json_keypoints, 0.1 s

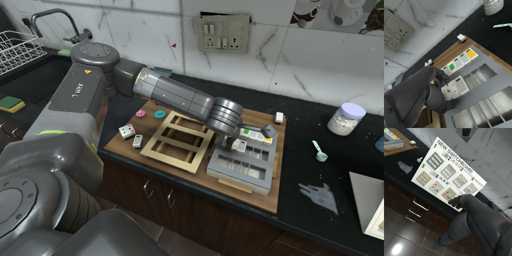R 307 -465 225, 0 0 -100, 97 24 0, 96, tips 15 -12 123, 21 106 124, 4 106 125, -13 107 122, -28 104 102. L 454 198 67, 1 0 -100, -96 -27 -1, 42, tips 15 -18 124, 23 -75 125, 6 -75 125, -10 -43 56, -22 -41 51. Base. Head 38 44. Camera 68 49 540, 54 44 -72, 61 -79 -2
{"right": {"points": [306.3, -465.3, 345.0, 250.3, -479.0, 224.9, 362.9, -451.1, 225.2], "thumb": [15.0, -12.1, 123.1], "index": [21.1, 105.7, 124.2], "middle": [4.0, 106.4, 125.3], "ring": [-12.5, 106.7, 121.6], "little": [-28.2, 104.4, 102.2]}, "left": {"points": [453.0, 198.4, 187.3, 424.3, 189.7, 67.1, 483.9, 206.2, 67.6], "thumb": [15.0, -18.0, 123.9], "index": [22.9, -74.8, 125.2], "middle": [6.1, -74.9, 124.9], "ring": [-9.9, -43.1, 55.9], "little": [-21.7, -41.4, 50.8]}, "base": [0.0, 0.0, 0.000], "head": [0.662, 0.775]}

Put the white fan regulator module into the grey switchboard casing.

{"right": {"points": [306.8, -465.2, 344.9, 250.6, -478.9, 224.8, 363.2, -451.0, 225.0], "thumb": [14.9, -12.0, 123.1], "index": [21.1, 105.6, 124.3], "middle": [3.9, 106.3, 125.3], "ring": [-12.6, 106.7, 121.6], "little": [-28.2, 104.3, 102.2]}, "left": {"points": [451.9, 198.1, 187.1, 429.3, 192.3, 67.0, 475.5, 205.1, 67.2], "thumb": [14.9, -24.9, 122.9], "index": [22.9, -71.8, 124.2], "middle": [6.1, -71.9, 123.9], "ring": [-10.0, -43.3, 55.7], "little": [-21.3, -41.4, 50.8]}, "base": [0.0, -0.1, 0.000], "head": [0.661, 0.775]}
